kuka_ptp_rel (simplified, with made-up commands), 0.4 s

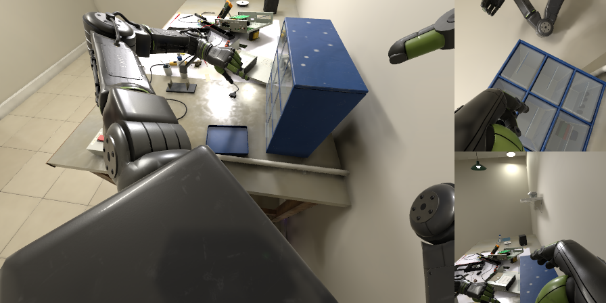R joints 80 -16 -16 128 46 -115 76, 293 92 1243, 1 81 -59, 87 29 41, 96, tips 15 -12 123, 21 106 124, 4 106 125, -13 107 122, -28 104 102. L joints -37 99 11 68 7 83 44, 422 466 920, 51 -50 -70, 1 82 -58, 66, tips 15 9 124, 15 -100 126, 6 -44 74, -10 -40 66, -22 -39 59. Torso joints 319. Camera 62 58 1272, 31 42 -85, 80 -60 0

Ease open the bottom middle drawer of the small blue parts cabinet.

L: PTP_REL {A1 -5.95, A2 -7.25, A3 0.39, A4 5.68, A5 15.33, A6 -11.36, A7 6.87}
L: GRIP(66.1)
